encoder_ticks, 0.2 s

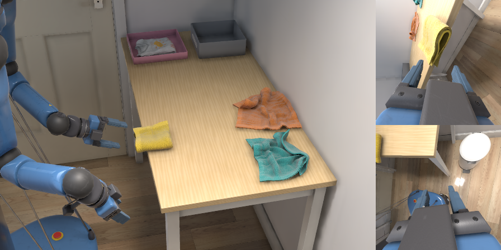R joints 47 -14 125 33 -106 -51, 348 -334 80, 41 32 -85, 30 -93 -21, 50. L joints -55 -26 106 -66 -59 4, 385 89 23, 90 9 -43, -41 -19 -89, 74. Torso joints 667. Base. Camera 340 -1313 1093, 16 79 -60, 98 -21 0
2583,1893,3469,2418,844,1466,50,1427,1751,3259,1297,1372,2099,74,667,0,0,2048

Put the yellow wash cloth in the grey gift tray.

2583,1893,3469,2418,844,1466,50,1451,1750,3221,1226,1438,2097,74,667,0,0,2048
